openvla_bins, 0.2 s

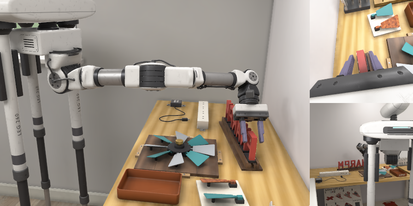R 333 123 1026, -2 92 -38, -100 -1 3, 44. Base. Camera 535, 1 -95 -31

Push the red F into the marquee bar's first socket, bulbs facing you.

128 132 130 128 128 128 103 128 128 128
